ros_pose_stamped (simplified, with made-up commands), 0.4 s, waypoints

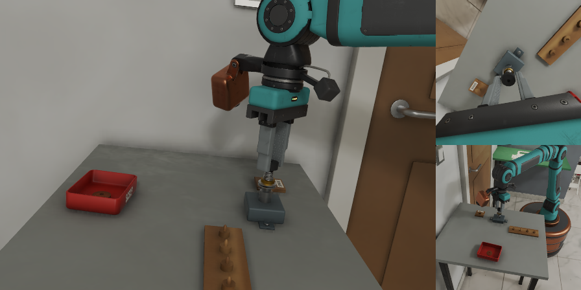R 572 -574 95, -1 0 -100, 79 62 0, 33. Camera 825 17 293, -25 -93 -27, -97 23 11
pose: {position: {x: 0.5717, y: -0.5735, z: 0.0946}, orientation: {x: -0.436, y: -0.900, z: 0.001, w: 0.003}}
gripper: {position: 0.0328}

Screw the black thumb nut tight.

pose: {position: {x: 0.5719, y: -0.5732, z: 0.0949}, orientation: {x: 0.045, y: -0.999, z: -0.002, w: 0.002}}
